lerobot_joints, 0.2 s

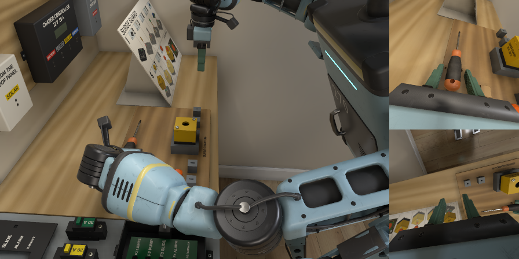R joints 129 59 -90 117 -82 95 -119, 446 -280 174, 0 0 -100, 5 100 0, 40. L joints 96 12 -71 47 116 -63 105, 639 -18 34, -5 -80 -60, -100 5 1, 50. Torso joints 384. Base. Camera 468 561 578, -1 -79 -62, -100 -1 2
{"right_j1.pos": 129.1, "right_j2.pos": 59.5, "right_j3.pos": -90.3, "right_j4.pos": 117.5, "right_j5.pos": -81.6, "right_j6.pos": 95.3, "right_j7.pos": -118.7, "right_grip.pos": 37, "left_j1.pos": 96.3, "left_j2.pos": 11.8, "left_j3.pos": -71.1, "left_j4.pos": 47.2, "left_j5.pos": 116.0, "left_j6.pos": -63.5, "left_j7.pos": 105.1, "left_grip.pos": 46, "t1.pos": 383.8, "forward.pos": 0.0, "left.pos": 0.0, "turn_left.pos": 0.0}

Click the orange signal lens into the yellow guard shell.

{"right_j1.pos": 129.1, "right_j2.pos": 59.5, "right_j3.pos": -90.3, "right_j4.pos": 117.5, "right_j5.pos": -81.6, "right_j6.pos": 95.3, "right_j7.pos": -118.7, "right_grip.pos": 37, "left_j1.pos": 96.3, "left_j2.pos": 11.8, "left_j3.pos": -71.1, "left_j4.pos": 47.2, "left_j5.pos": 116.0, "left_j6.pos": -63.5, "left_j7.pos": 105.1, "left_grip.pos": 9, "t1.pos": 383.8, "forward.pos": -0.1, "left.pos": -0.1, "turn_left.pos": 0.0}
